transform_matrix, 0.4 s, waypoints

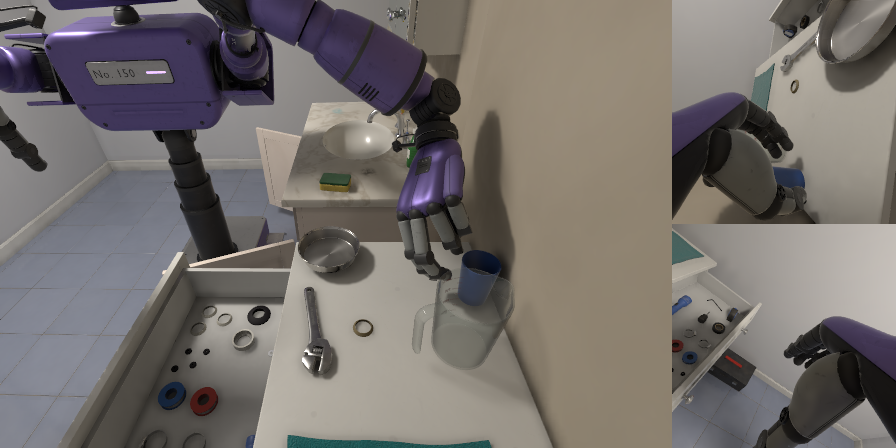R 763 52 1133, 0 0 -100, 100 0 0, 168, tips 26 -18 216, 37 182 218, 7 183 219, -22 184 213, -49 181 180. L 712 902 917, 32 43 -84, -82 57 -2, 70, tips 27 -34 218, 41 -130 219, 11 -131 219, -17 -70 114, -37 -68 103. Camera 1263 706 1428, -79 -6 -60, -5 100 -4
right matrix: 0.001 1.000 -0.002 0.763 1.000 -0.001 -0.002 0.052 -0.002 -0.002 -1.000 1.133; gripper: 0.168; thumb: 0.026 -0.018 0.216; index: 0.037 0.182 0.218; middle: 0.007 0.183 0.219; ring: -0.022 0.184 0.213; little: -0.049 0.181 0.180
left matrix: -0.470 -0.823 0.320 0.712 -0.701 0.568 0.430 0.902 -0.536 -0.022 -0.844 0.917; gripper: 0.070; thumb: 0.027 -0.034 0.218; index: 0.041 -0.130 0.219; middle: 0.011 -0.131 0.219; ring: -0.017 -0.070 0.114; little: -0.037 -0.068 0.103

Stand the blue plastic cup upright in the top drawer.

right matrix: 0.001 1.000 0.000 0.763 1.000 -0.001 -0.002 0.052 -0.002 0.000 -1.000 1.133
left matrix: -0.478 -0.718 0.507 0.721 -0.494 0.696 0.521 0.914 -0.727 -0.002 -0.687 0.910; gripper: 0.075; thumb: 0.027 -0.031 0.217; index: 0.041 -0.133 0.219; middle: 0.011 -0.132 0.220; ring: -0.017 -0.071 0.116; little: -0.037 -0.068 0.104
